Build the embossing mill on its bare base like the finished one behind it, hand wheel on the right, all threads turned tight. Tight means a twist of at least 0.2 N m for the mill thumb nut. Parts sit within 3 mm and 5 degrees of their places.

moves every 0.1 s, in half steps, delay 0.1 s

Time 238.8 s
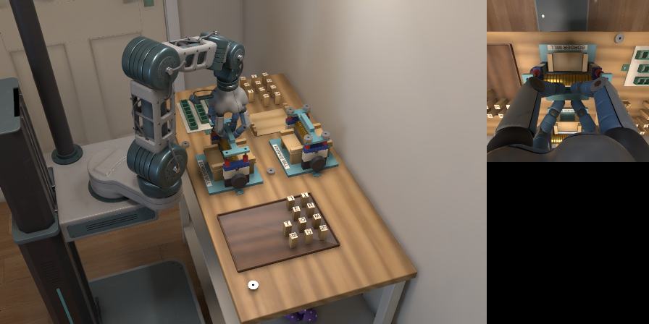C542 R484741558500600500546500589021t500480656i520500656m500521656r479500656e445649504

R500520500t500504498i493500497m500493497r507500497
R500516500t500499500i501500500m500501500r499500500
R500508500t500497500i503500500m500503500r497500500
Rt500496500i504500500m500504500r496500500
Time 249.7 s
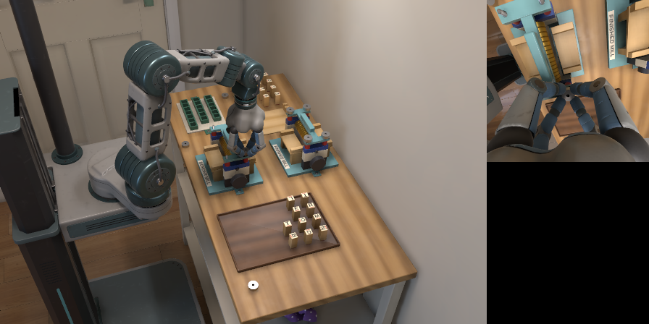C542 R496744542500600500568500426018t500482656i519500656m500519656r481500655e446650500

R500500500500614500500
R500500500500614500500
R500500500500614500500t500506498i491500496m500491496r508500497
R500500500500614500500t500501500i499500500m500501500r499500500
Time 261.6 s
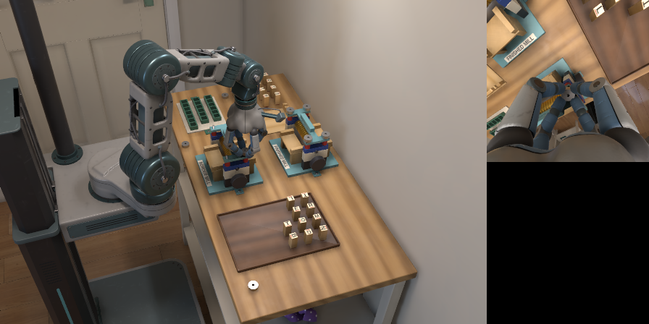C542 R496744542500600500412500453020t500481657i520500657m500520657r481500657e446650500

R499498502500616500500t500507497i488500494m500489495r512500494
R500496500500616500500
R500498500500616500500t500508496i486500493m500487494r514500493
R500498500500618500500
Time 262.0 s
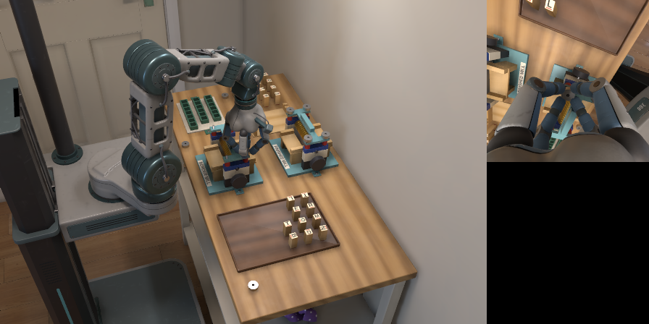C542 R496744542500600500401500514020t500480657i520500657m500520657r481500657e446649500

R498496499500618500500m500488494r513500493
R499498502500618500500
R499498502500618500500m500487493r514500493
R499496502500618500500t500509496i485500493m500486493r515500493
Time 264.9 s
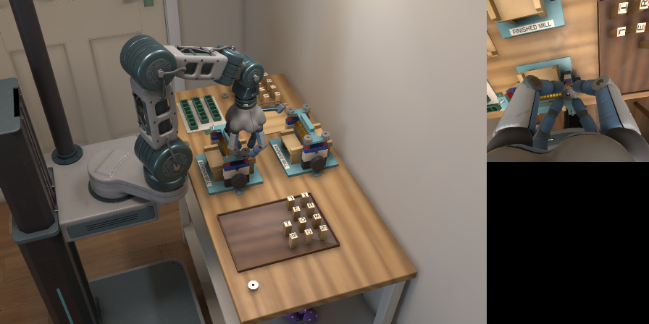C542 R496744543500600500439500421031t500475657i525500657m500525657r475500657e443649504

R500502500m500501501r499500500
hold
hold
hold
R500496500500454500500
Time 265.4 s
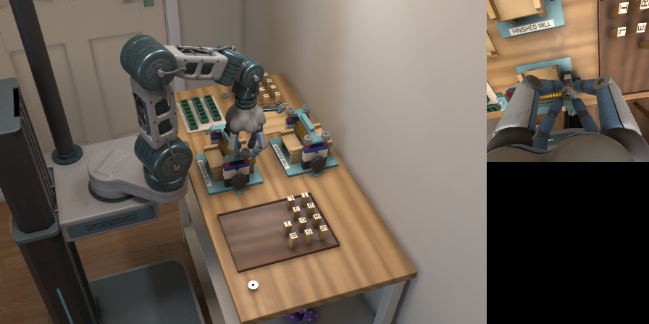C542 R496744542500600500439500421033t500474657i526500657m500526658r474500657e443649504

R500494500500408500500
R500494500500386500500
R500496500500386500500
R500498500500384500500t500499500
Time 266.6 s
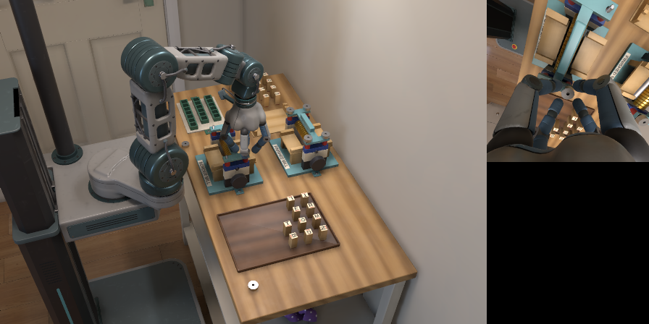C542 R496743542500600500600500493034t500473657i526500657m500526658r474500657e444649502

R500500500500384500500
R500500500500384500500
R500500500500384500500
R500500500500384500500
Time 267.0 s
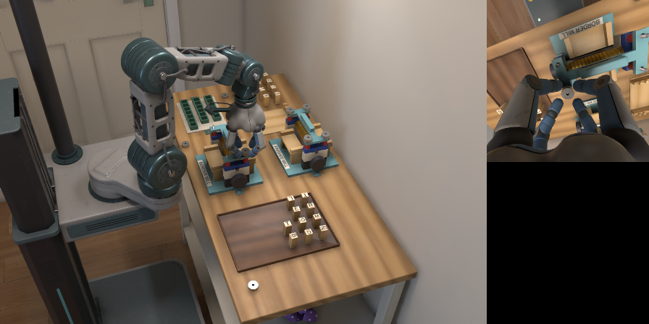C542 R496743542500600500565500576034t500473657i526500657m500526658r474500657e444649501

R500500500498384499500
R500500500498384499500
R500500500500386500500
R500500500500386500500
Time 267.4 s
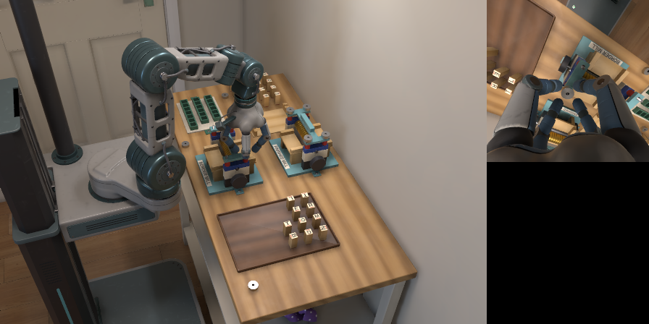C542 R496743542500600500487500599034t500473657i526500657m500526658r474500657e445649501

R500500500500384500500
R500500500500384500500
R500504500500384500500
R500506500500384500500
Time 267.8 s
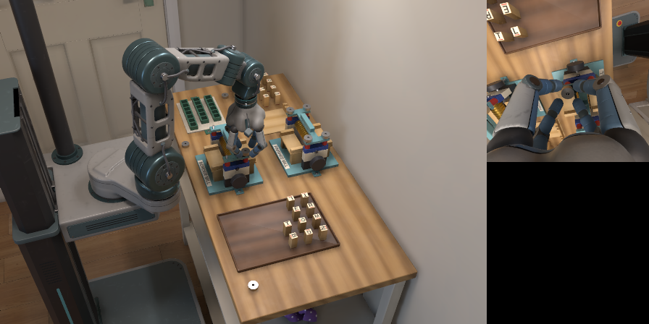C542 R496743542500600500419500558034t500473657i526500657m500526658r474500657e445649501

R500506500500384500500t500505500i495500500m500494500r504500500
R500504500500384500500
R500502500501392498500t500505500r504500500
R500500500501430498500t500501500i499500500m500498499r501500500
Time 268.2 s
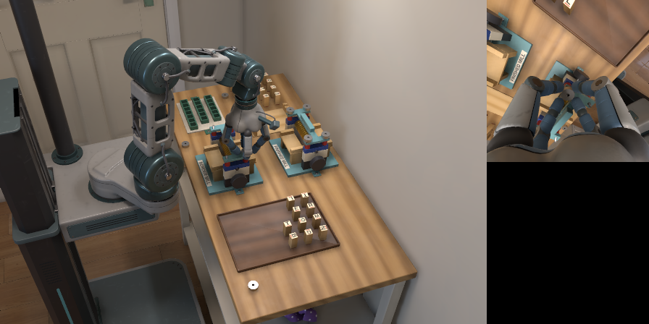C542 R496745542500600500402500480025t500478657i522500657m500522658r477500657e446649501

Rt500504499i494500498m500493497r506500498
R500500500500496500500t500508496i486500494m500486493r513500494
Rt500509496r513500494
Rr511500495
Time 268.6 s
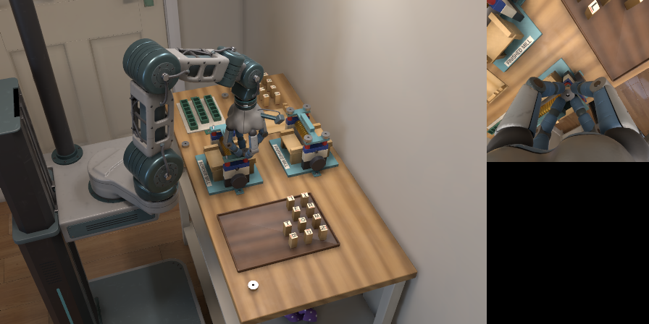C542 R496745542500600500409500459020t500480657i520500657m500519657r480500656e445649501

R500498500500526500500i488500494
R500498500500570500500m500487494r511500495
R500498500500602500500t500508496
R500498500500614500500t500509495i486500492m500485492r513500493e501502496
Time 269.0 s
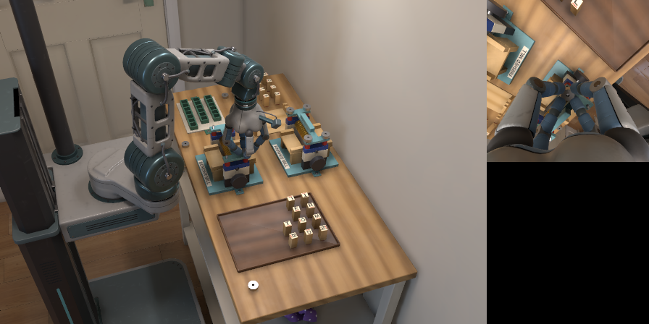C542 R496745542500600500401500490020t500480657i519500657m500519657r481500656e445649501

R500498500500616500500t500510495i484500491m500483491r515500492
R500498500500618500500t500510495i483500491m500482491r516500492
R500498500500618500500
R500498500500616500500
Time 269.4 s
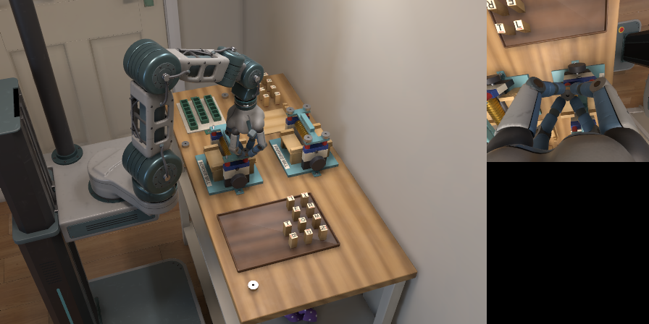C542 R496745542500600500419500558019t500481656i519500656m500519656r481500656e446649501

R500498500500616500500
R500498500500618500500
R500498500500618500500
R500498500500616500500
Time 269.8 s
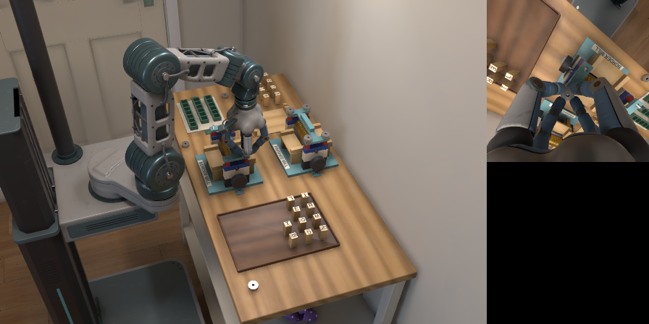C542 R496745542500600500499500600019t500480656i519500656m500519657r481500656e445649501

R500498500500616500500
R500498500500616500500
R498498499500616500500e501502496
R498498499500618500500
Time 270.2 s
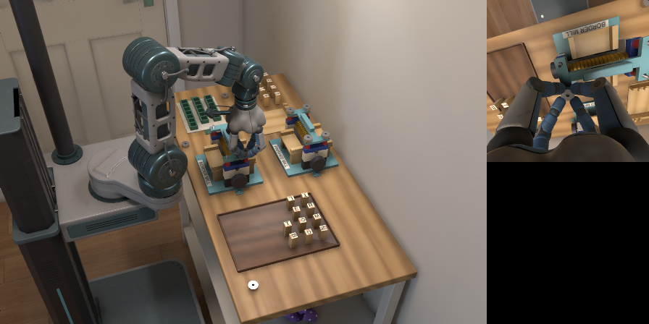C542 R496745542500600500573500568019t500480656i519500656m500519657r481500656e445649502

R498498499502618501500
R500498500502616501500
R500498500500616500500
R498498499500616500500
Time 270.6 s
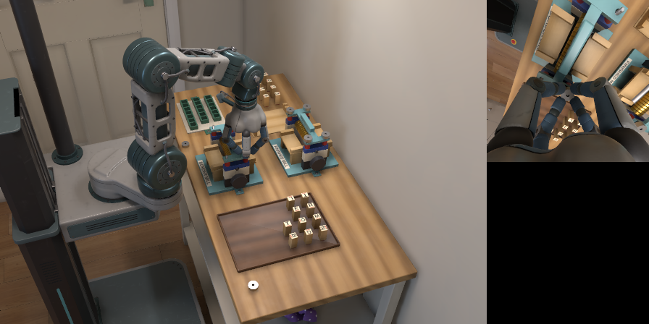C542 R496745542500600500600500502019t500481656i519500656m500519657r481500656e445649501

R497498501500616500500
R499498502500616500500
R499498502500618500500
R499498502500618500500
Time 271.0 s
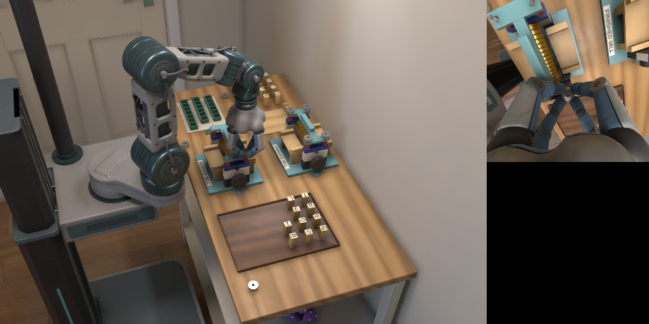C542 R496745542500600500561500421019t500481656i519500656m500519657r481500656e445649503

R499498502500616500500e499500497
R500498500500616500500
R500498500501616498500t500505498i492500496m500491496r508500496
R499498502501618498500t500501500i499500500m500501500r499500500
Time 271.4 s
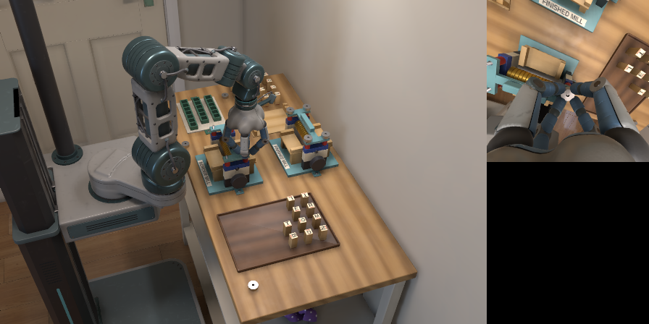C542 R496745542500600500482500402019t500480656i519500656m500519657r481500656e445649503

R499498502500592500500t500498500i502500500m500502500r498500500
R500498500500548500500t500496500i503500500m500503500r496500500
Rr497500500
Rt500498500
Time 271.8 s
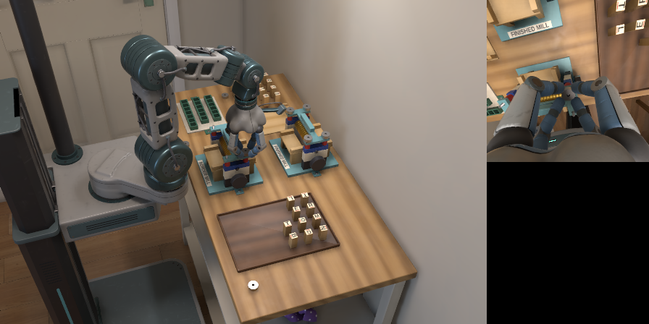C542 R496745542500600500435500424025t500477656i522500657m500522657r478500656e443649504

Rt500499500i502500500m500503500r498500500
R500500500500492500500t500498501i503500501m500503500r498500501
R500496500500452500500m500503500r498500501
R500494500500406500500t500498501r498500501
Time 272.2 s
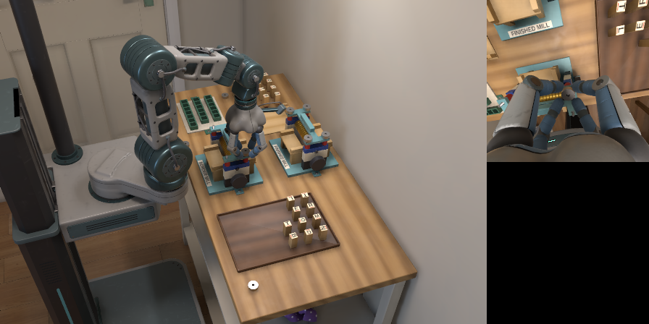C542 R496745542500600500439500421030t500475657i524500657m500525657r475500657e443649504

R500494500500382500500
R500496500500380500500i501500500
R500498500500378500500
R500500500500378500500
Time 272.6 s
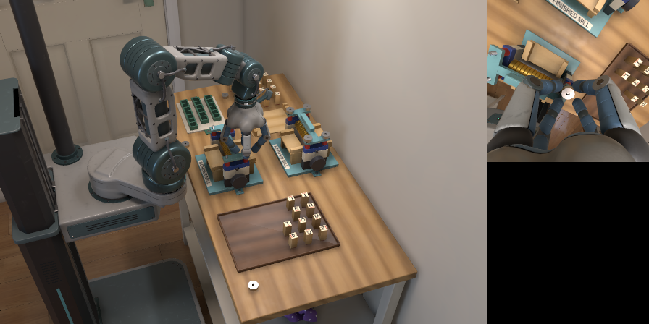C542 R496744542500600500516500401033t500474658i526500657m500526657r474500657e443649503

R500500500500378500500
R500500500500378500500
R500500500500378500500
R500500500500380500500
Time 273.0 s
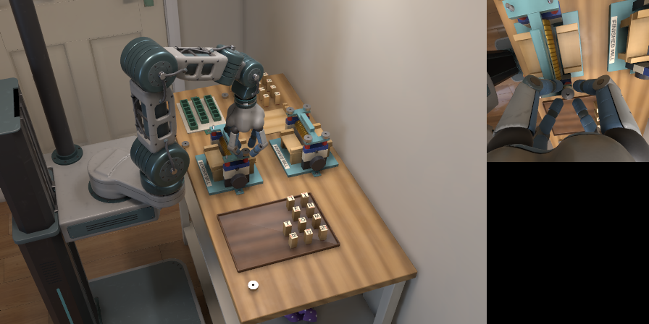C542 R496743542500600500580500440033t500474658i526500657m500526657r474500657e444649502

R500500500500380500500
R500500500500378500500
R500500500498378499500
R500500500498378499500
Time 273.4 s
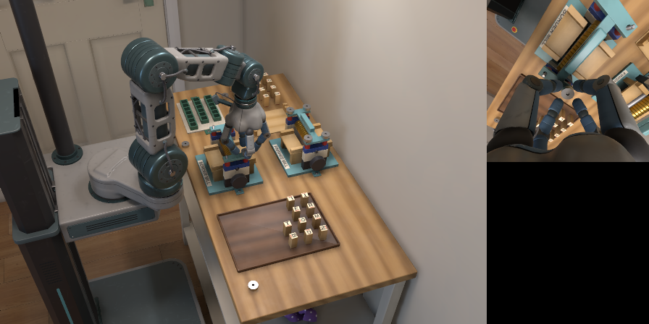C542 R496744542500600501598500522033t500474658i526500657m500526657r474500657e444649501

R500500500500378500500
R500500500499378502500
R500500500500380500500
R500500500500380500500
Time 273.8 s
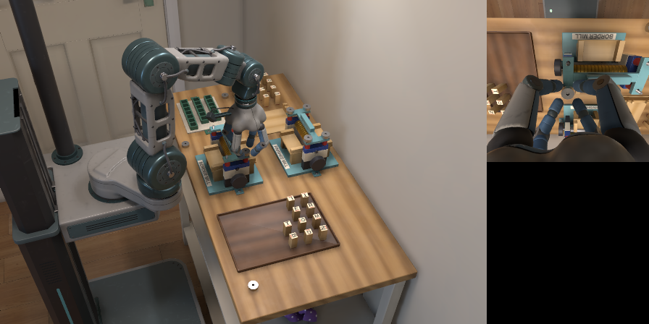C542 R496744542500600500536500593033t500474658i526500657m500526657r474500657e445649501

R500500500500378500500
R500500500500378500500
R500502500500378500500
R500504500500378500500
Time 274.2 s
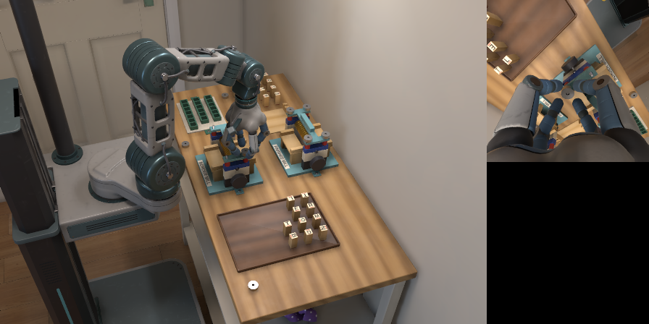C542 R496744542500600500462500593033t500474658i526500657m500526657r474500657e445649501

R500506500501378498500
R500506500501378498500t500505500i495500500m500496500r505500500
R498504499500380500500
R500500500500388500500t500505500i495500500m500496500r505500500
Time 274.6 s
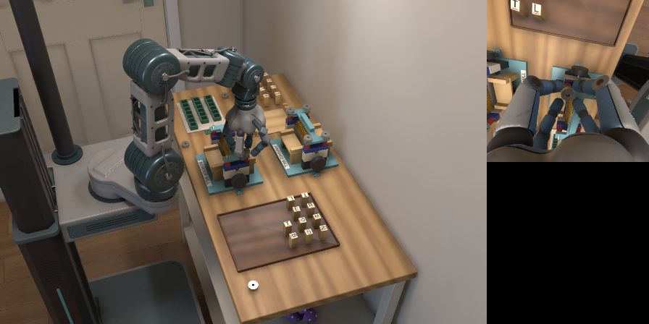C542 R496745542500600500402500520029t500476658i524500658m500524657r476500657e445649501

R500500500500426500500t500504500i495500500m500496500r505500500
R500500500m500496500
Rt500508496i489500495m500490495r511500495
R500500500500500500500t500514492i479500488m500480489r521500488
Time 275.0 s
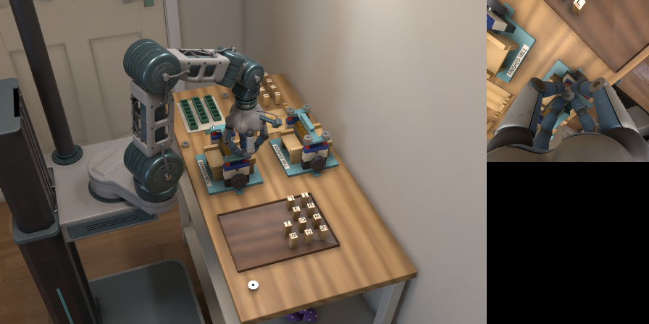C542 R496745542500600500403500477022t500480658i520500658m500521657r480500658e446649501

Rt500515491i477500486m500479487r522500486
Rt500513493i480500488m500482490r520500488
R500498500500524500500t500514493i479500488m500481489r521500488
R500498500500564500500t500516491i475500485m500477486r525500485
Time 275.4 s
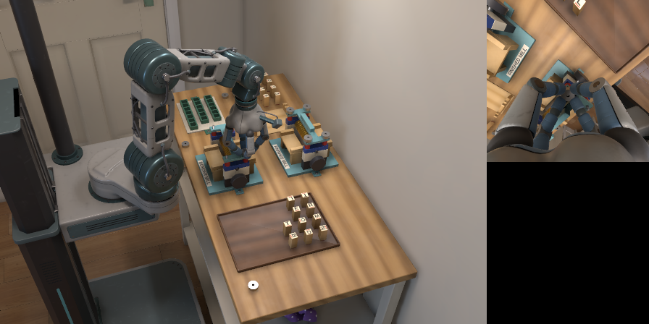C542 R496745542500600500403500477018t500481656i519500657m500519656r481500657e446649501

R500498500500596500500t500517491i474500484m500476486r526500484
R500498500500608500500
R500498500500608500500i473500483m500475485e502502494
R500498500498608499500
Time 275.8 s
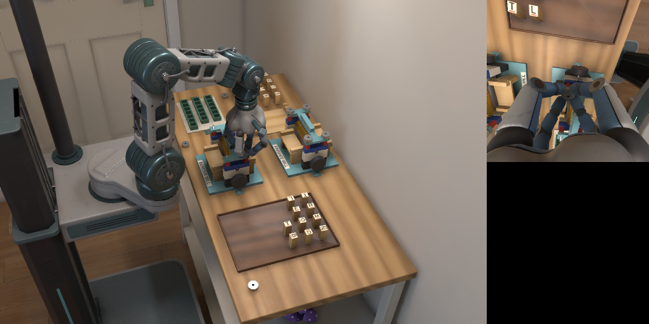C542 R496745542500600500410500543018t500482656i519500657m500519656r482500656e446649501

R500498500500608500500
R499498502500610500500
R500498500500610500500
R500498500500608500500
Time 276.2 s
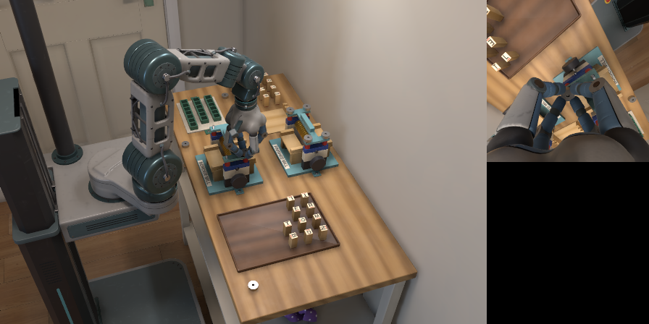C542 R496745542500600500466500594018t500482656i518500657m500518656r482500656e446649501

R500498500500608500500
R500498500500608500500
R500498500500608500500
R500498500500608500500
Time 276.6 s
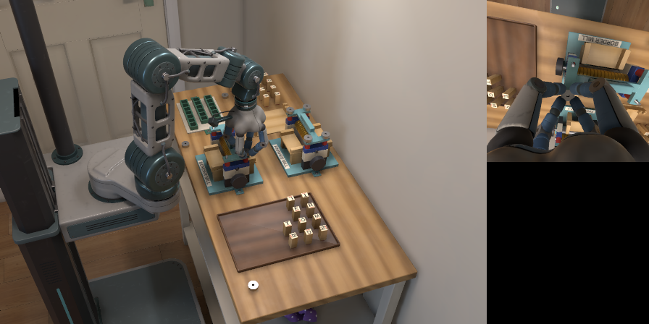C542 R496745542500600500541500591018t500482656i518500657m500518656r482500656e446649501

R500498500500610500500
R500498500500610500500
R500498500500608500500
R500498500500608500500
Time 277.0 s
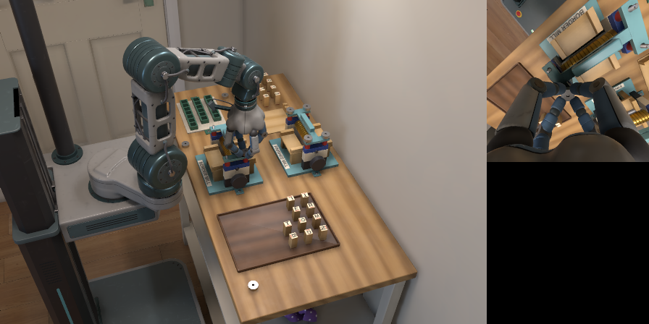C542 R496745542500600500593500536018t500482656i518500657m500518656r482500656e445649502

R500498500500608500500e501500496
R500498500500608500500
R500498500500610500500m500476485r527500483
R500498500500610500500
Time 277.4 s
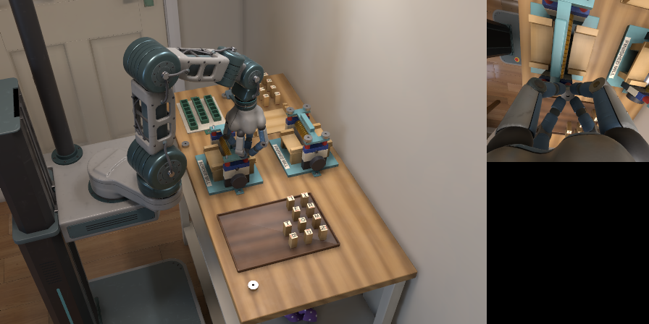C542 R496745542500600500595500470018t500482656i518500657m500518656r482500656e445649502

R500498500500608500500
R500498500501608498500
R500498500500586500500
R500498500500546500500
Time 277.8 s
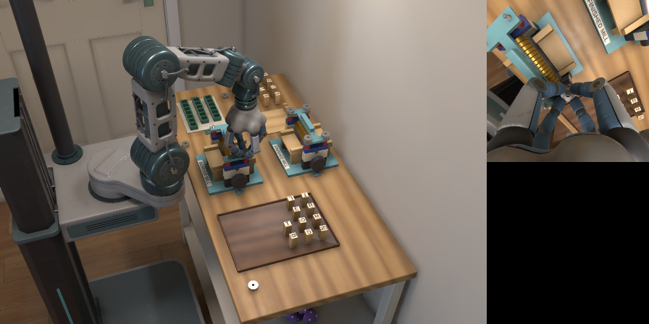C542 R496745542500600500548500412018t500482656i518500657m500518656r482500656e445649503

hold
Ri473499483r527499483
Ri473499483r527499483
Ri473499483r527499483
hold
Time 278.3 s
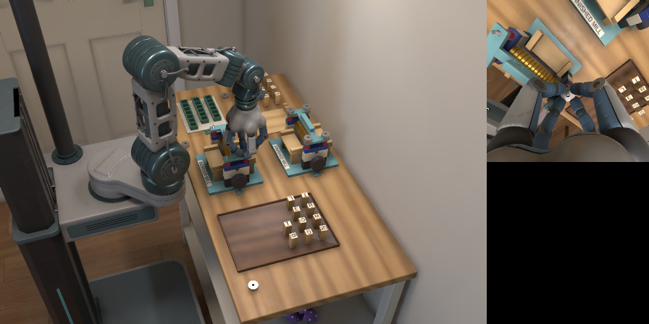C542 R496745542500600500530500405018t500482656i518500657m500518656r482500656e445649503

R500496500
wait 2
R500496500500536500500
R500496500500570500500
R500496500501586498500
R500496500501580498500
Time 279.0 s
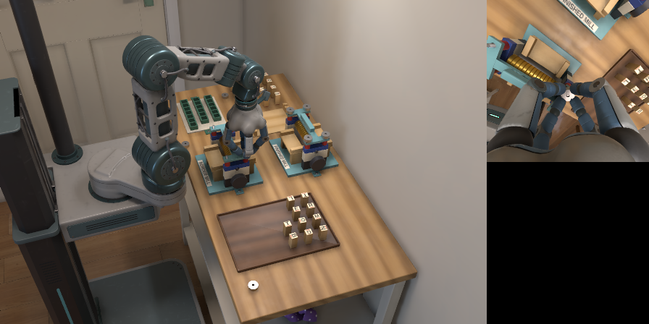C542 R496745542500600500508500400018t500482656i518500657m500519656r482500656e445649503

R500496500500552500500
R500496500500522500500
hold
R500496500500504500500
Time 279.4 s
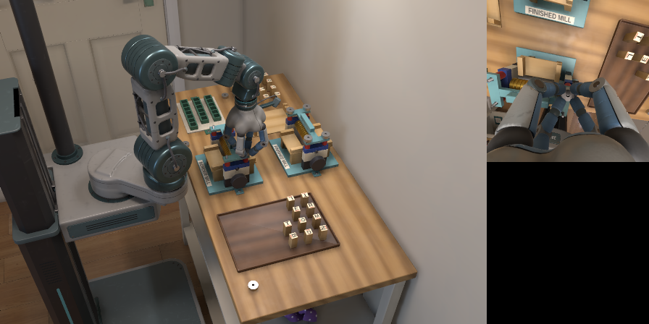C542 R496745542500600500472500404018t500482656i518500657m500519656r481500656e444649504

Ri472499482m499475485r528499482
hold
hold
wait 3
R500496500500542500500e500500494
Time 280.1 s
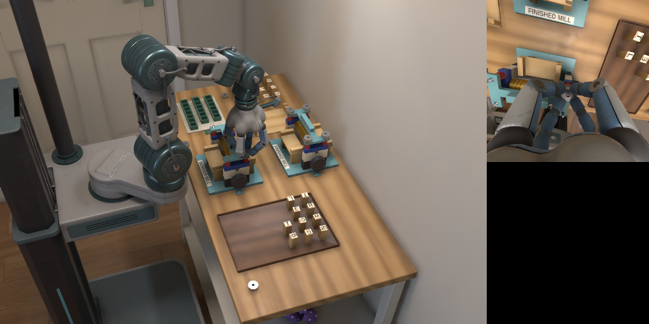C542 R496745542500600500471500404018t500482656i518500657m500519656r481500656e444649504

R500496500500574500500
R500494500500560500500
R499496502500528500500
hold
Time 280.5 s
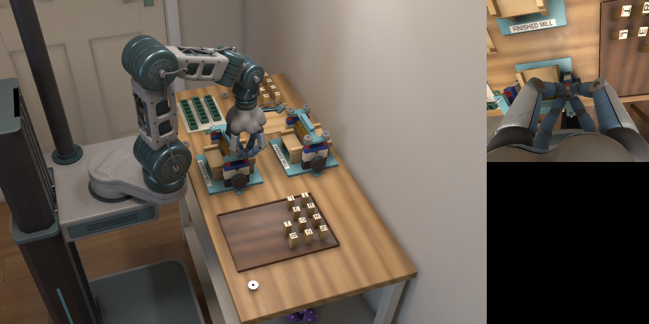C542 R496745542500600500441500419018t500482656i519500657m500519656r481500657e444649504

hold
Rt500513493i478499487m499480489r522499487
Rt500504498i492500496m500493497r508500496
Rt500499500i501500500m500501500r499500500
R500496500t500497500i503500500m500503500r497500500
Rt500495500i504500500m500504500r495500500
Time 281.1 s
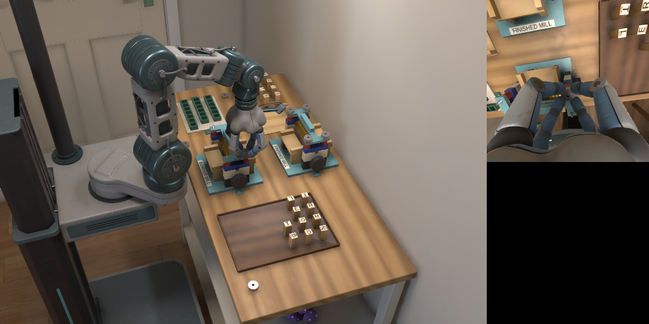C542 R496745543500600500440500420021t500480657i520500657m500521657r480500657e444649504

Rt500494500i506500500m500505500r494500500
hold
Ri503500500
hold
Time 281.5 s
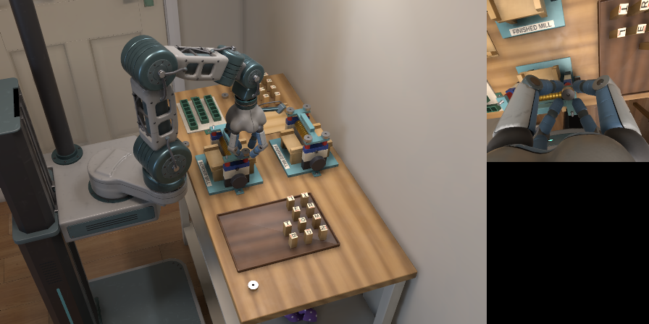C542 R496744543500600500439500421033t500474657i526500657m500526657r474500657e444649503

Rt500499501
Rr499500501
hold
Rr498500501
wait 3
R497504501
hold
Rr497500501
Rr496500502
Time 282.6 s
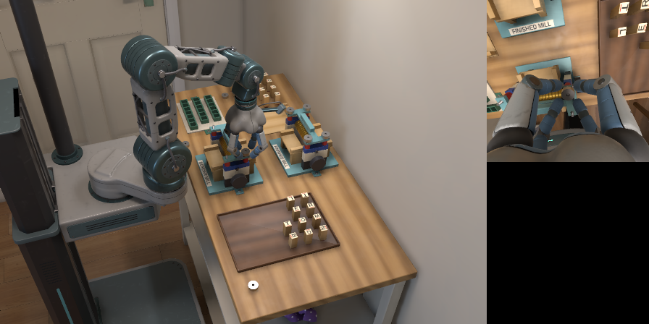C542 R496745542500600500439500421035t500473658i527500657m500527657r475500657e444649503

Rr495500502
hold
R500486500r494500502
R500460500
R488448513500482500500r495500501
R467458530500448500500r501500499
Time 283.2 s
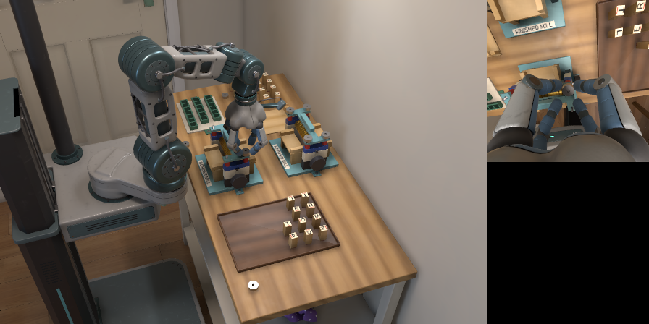C542 R496740543500600500440500420035t500473658i527500657m500527657r470500659e442649503

R445478547498416499500
R434494558498400499500r503500499
R431502561500394500500
R430504562501392503500
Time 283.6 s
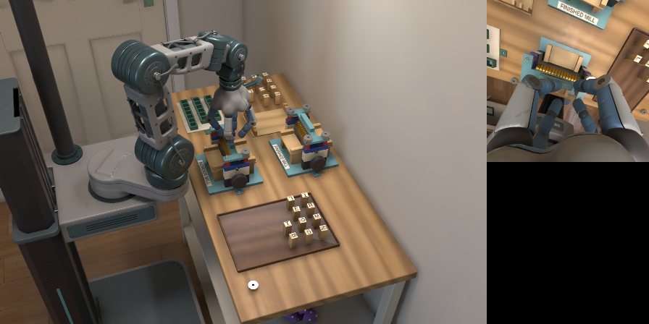C542 R485736553501600499495500400035t500473658i527500657m500527657r472500658e440649500

R428506562499392502500
R428506562499392502500
R428506562502392501500
R429508560501392503500
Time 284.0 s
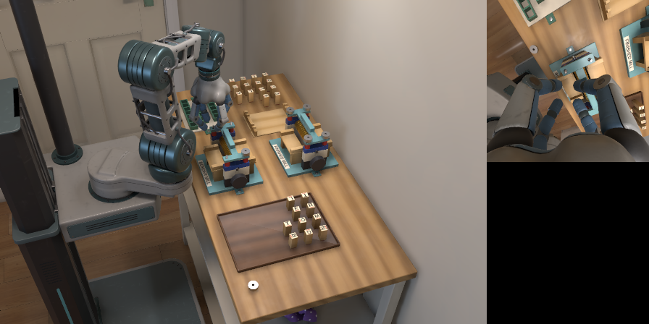C542 R472737564501600499560499420035t500473658i527500657m500527657r472500657e443650502

R431522559499394502500
R434548558499398502500
R441574552502410501500
R451596541502426501500
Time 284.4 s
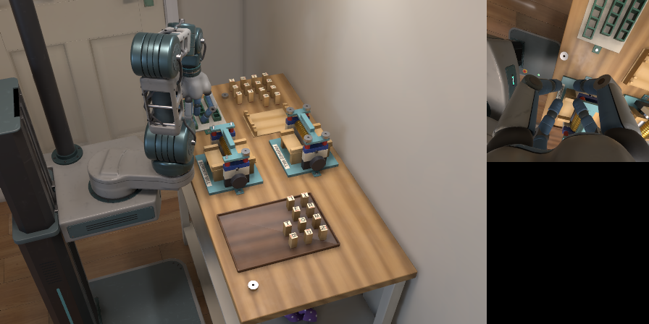C542 R456744578500600499600500491035t500473658i527500657m500527657r473500657e447649512

R464596531502444501500
R473580524502458501500
R481556516502470501500
R488536508502482501500e500508532
